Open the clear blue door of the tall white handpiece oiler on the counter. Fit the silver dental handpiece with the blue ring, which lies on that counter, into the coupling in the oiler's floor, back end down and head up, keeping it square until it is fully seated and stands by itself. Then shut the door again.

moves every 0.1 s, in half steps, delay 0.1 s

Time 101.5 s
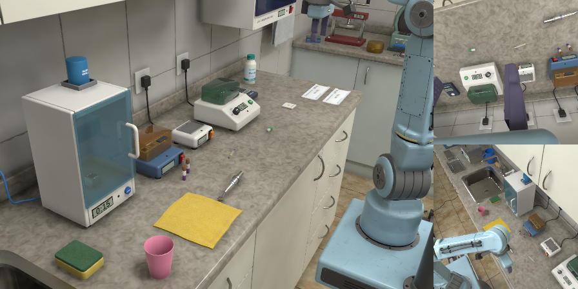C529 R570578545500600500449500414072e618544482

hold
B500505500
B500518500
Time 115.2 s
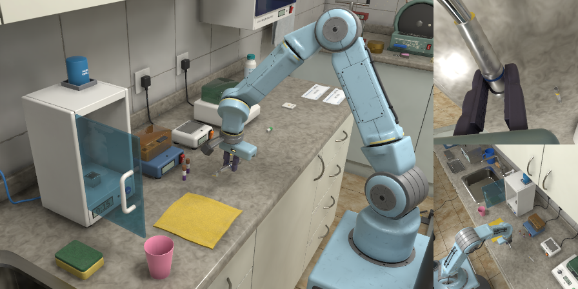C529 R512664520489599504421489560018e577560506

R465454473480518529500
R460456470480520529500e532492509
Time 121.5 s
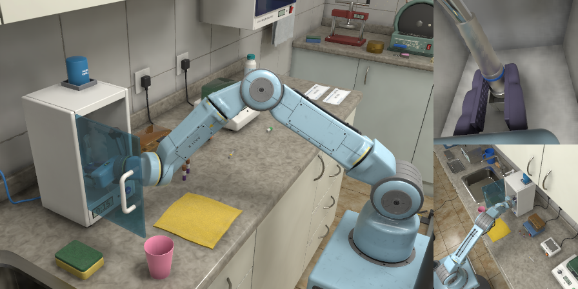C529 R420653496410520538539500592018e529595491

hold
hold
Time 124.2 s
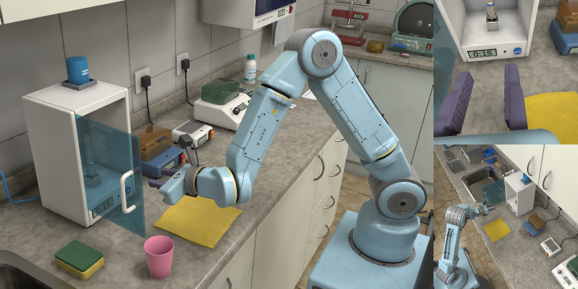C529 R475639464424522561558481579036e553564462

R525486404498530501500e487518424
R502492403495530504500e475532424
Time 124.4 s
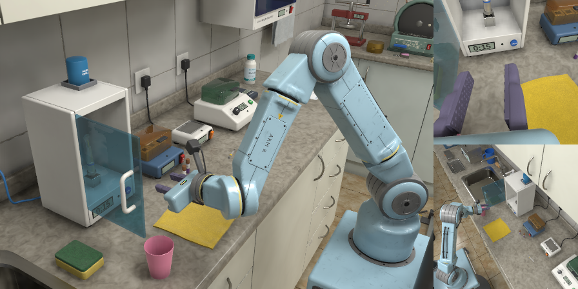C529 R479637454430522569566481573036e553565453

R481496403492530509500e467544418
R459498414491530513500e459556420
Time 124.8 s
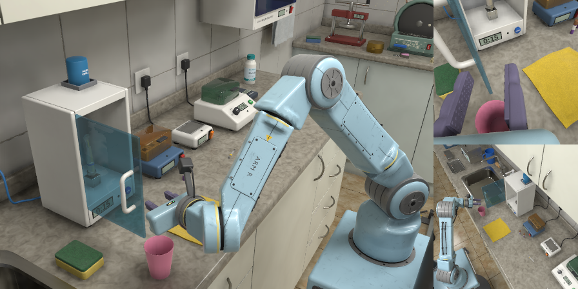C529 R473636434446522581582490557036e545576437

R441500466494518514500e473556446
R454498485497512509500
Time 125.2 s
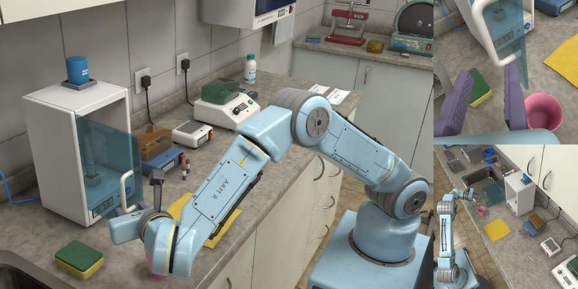C529 R462635428456521587589499546036e539586429

R496500501
hold
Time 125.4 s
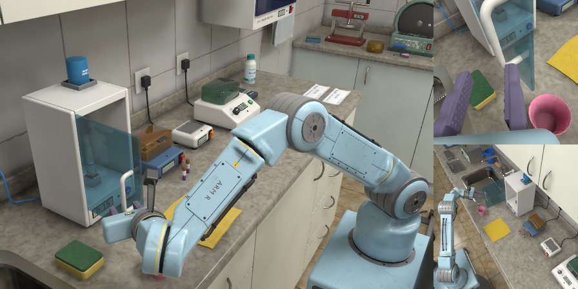C529 R461635429456521587589500545036e539586429

hold
R496498507500500500497
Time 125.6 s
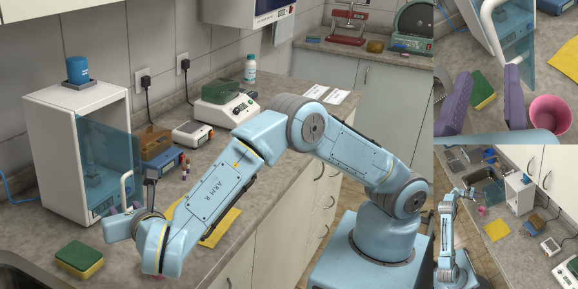C529 R461636428456521587589500545036e539586429

R490498516500498500492
R485498527
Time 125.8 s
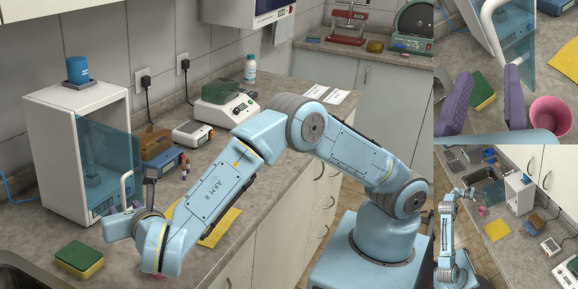C529 R460635430455521587589500546028e539586430

R481498535500498500496
R481498533
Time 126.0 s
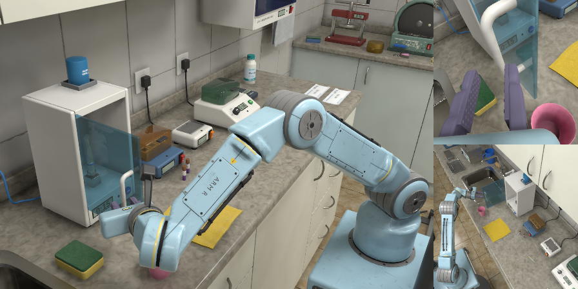C529 R458635434455521587589500546024e538586432

R483498528
R489500518
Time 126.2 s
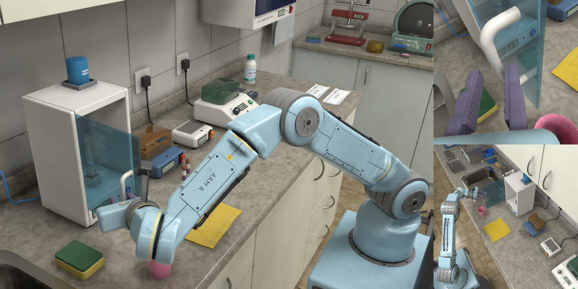C529 R456635437455521587589500546024e537586434

R493500511501500502484
R495500504
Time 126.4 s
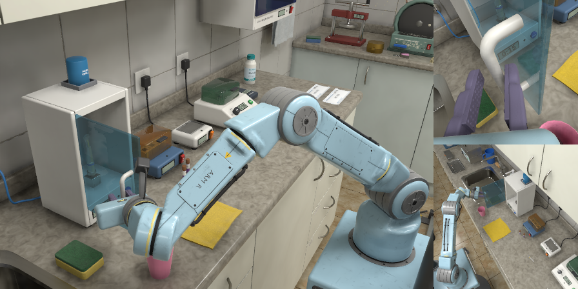C529 R455635438455521587589500546018e537586435

R496500501500500500500
R498500499500500500496
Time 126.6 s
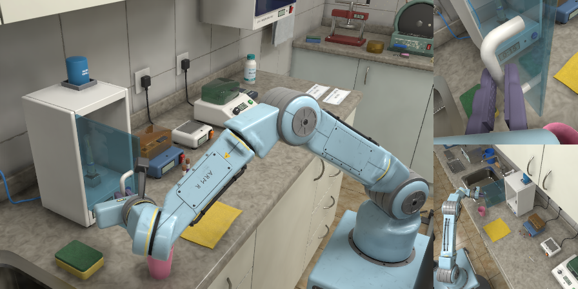C529 R455635438455521587589500546010e537586435

R498500501
R504500507499498498500
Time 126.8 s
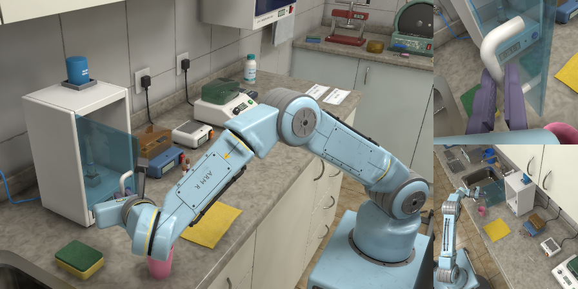C529 R455635438455520587589501546009e537586435

R511500515499496498500
R519500530499492498500e513470529
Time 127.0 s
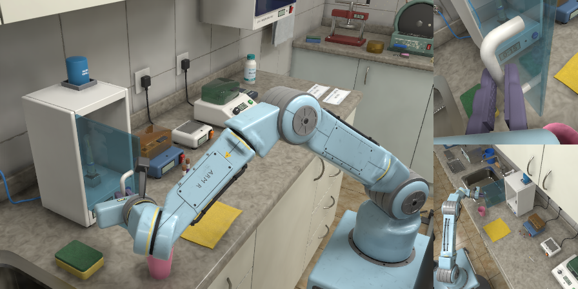C529 R456635439453521586588501548009e538584436

R527500540502488499500e519462540
R533500559502486499500
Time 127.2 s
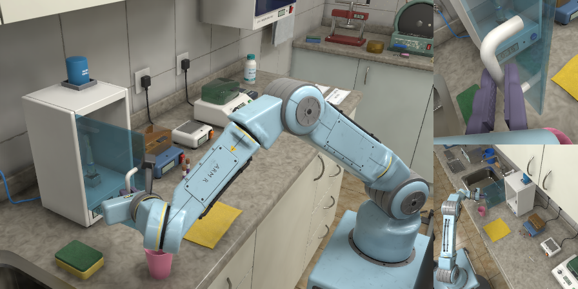C529 R459635443449521583585501552010e540580440

R533500576502484499500
R527500590501480498500
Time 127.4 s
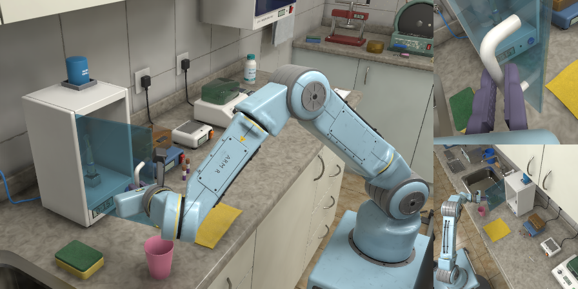C529 R463635451444521580582501558010e544574446

R519500597501478498500e533456574
R505500599502478499500e527468575
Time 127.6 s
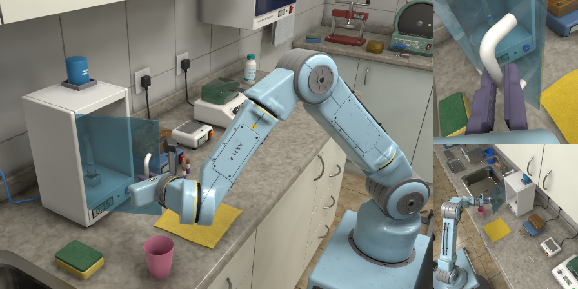C529 R465635461437521574576501565010e548569454

R493500600502478499500e522476573
R480500594502478499500
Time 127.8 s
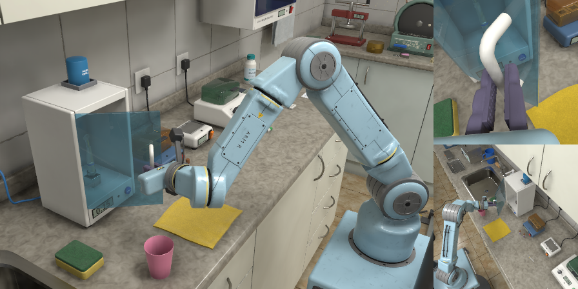C529 R465635472430521569570501571010e550566463

R472500586502480499500
R465500576502482499500
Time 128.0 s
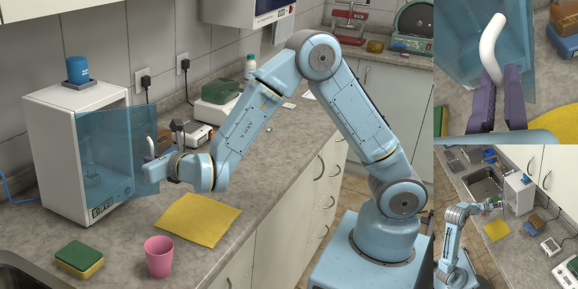C529 R462635482425521563564501577010e552565469

R463502564502484499500
R465502548502486499500
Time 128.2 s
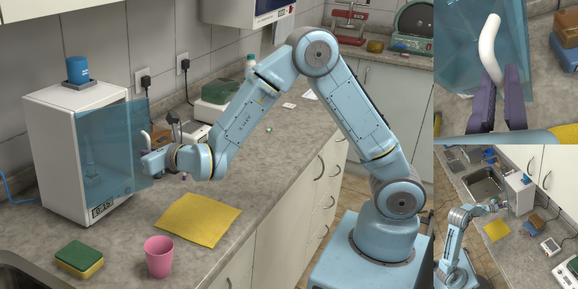C529 R458635489421521558559500581010e552565475

R469502537500488500500
R475502527500492500500
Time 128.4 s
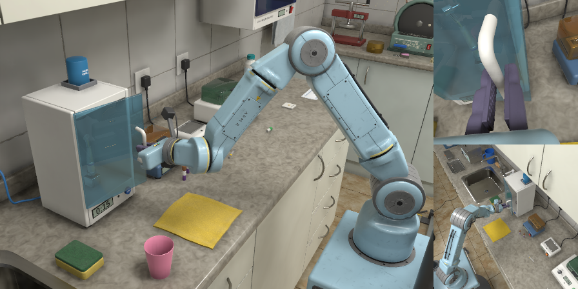C529 R455635493418521554555500583010e551566478

R479502519500494500500
R483502513500496500500
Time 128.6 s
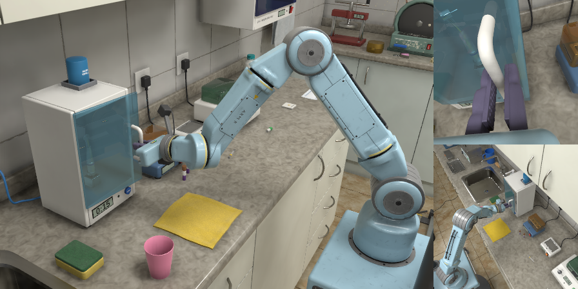C529 R452635495417521552553500585010e551567480

R485502511500496500500
R488502508
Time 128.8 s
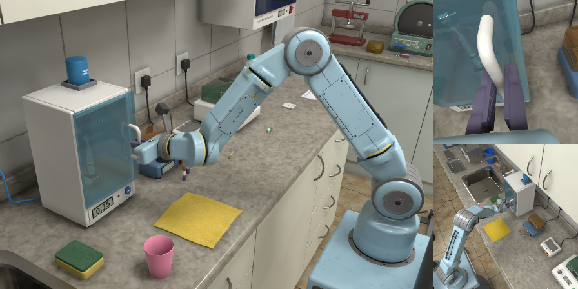C529 R451635497416521550551500586009e550567482

R491502505500498500500
R494502502
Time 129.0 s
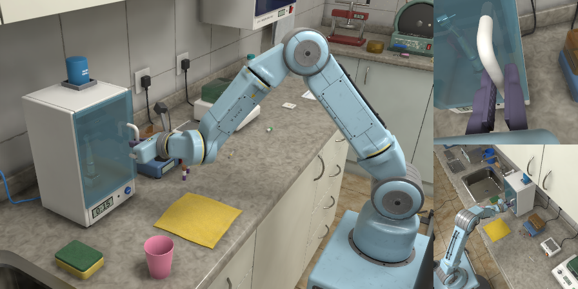C529 R450635498416521549551500586009e550568482

hold
hold
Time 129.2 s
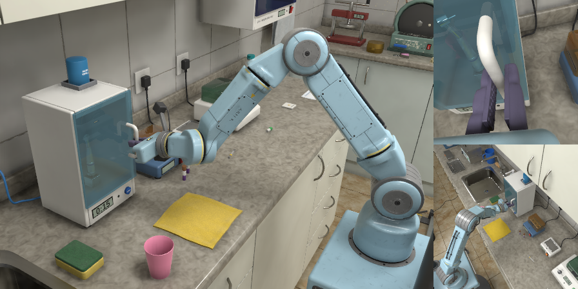C529 R450635498415521549550500586009e550568482

hold
R500500500500500500500
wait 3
R500500500500500500510
hold
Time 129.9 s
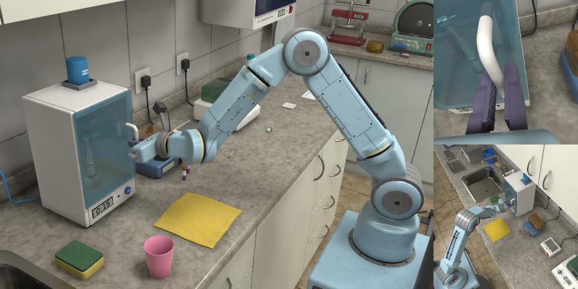C529 R450635498415521549550500586010e550568482

R500502500500502500500
hold
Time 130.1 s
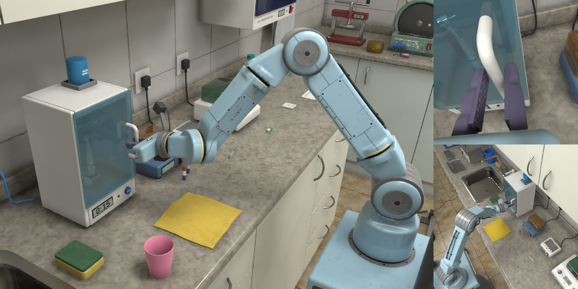C529 R450635498416521550551500586019e550568482

R500500500500500500508
R502500499
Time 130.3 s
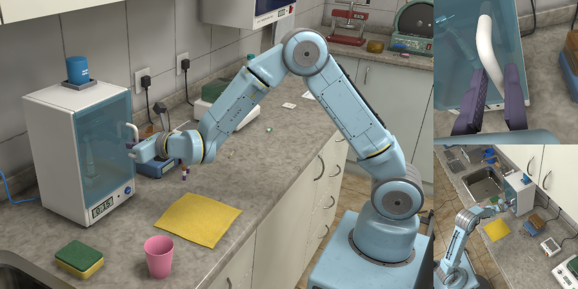C529 R450635498416521550551500586026e550568482

R509500495500500500519
R522498491
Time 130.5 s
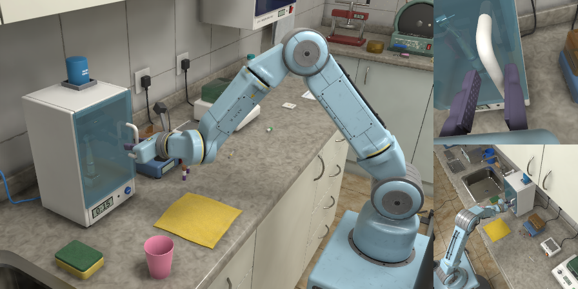C529 R451635498416521550551500586034e550568482

R537494483500500500529
R554488471
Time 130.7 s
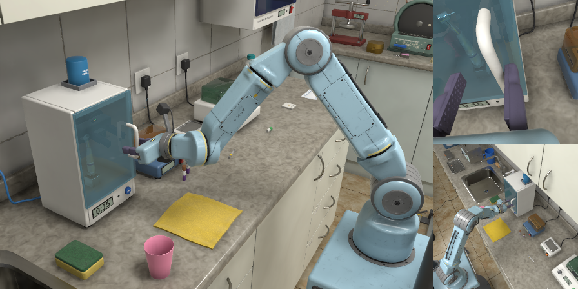C529 R454635496416521550551500586053e553566481

R566484461500500500519
R569478458
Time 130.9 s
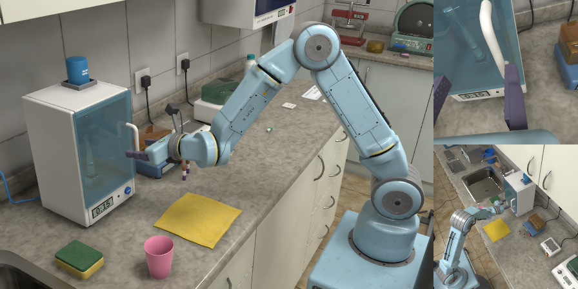C529 R462633492416521549551500586070e557562479

R564478462
R548482471
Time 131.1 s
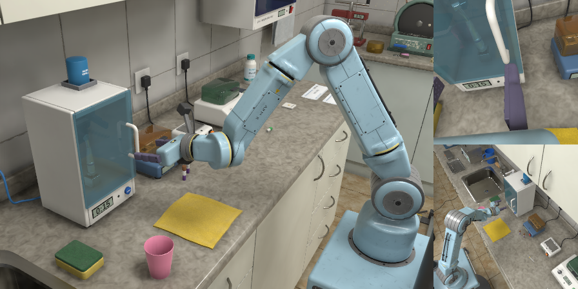C529 R469630487415521549550500586072e563558476

R528490483
R510496493
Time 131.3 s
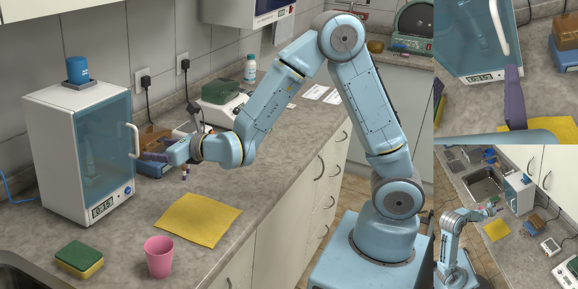C529 R472629485416521549550500586072e566556474

hold
hold
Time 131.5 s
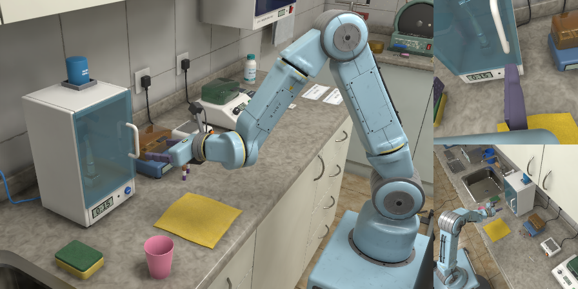C529 R473629485416521550551500586072e566556474

hold
hold
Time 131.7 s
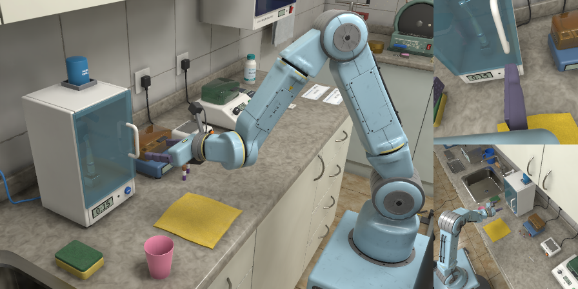C529 R473629485416521550551500586072e566556474

hold
hold
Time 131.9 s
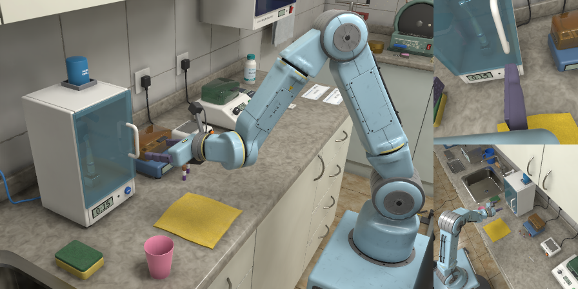C529 R473629485416521550551500586072e566556474

hold
hold
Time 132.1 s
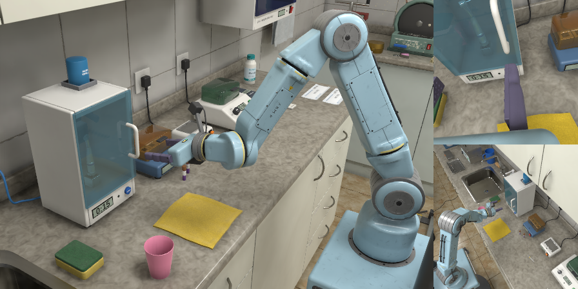C529 R473629485416521550551500586072e566556474

done
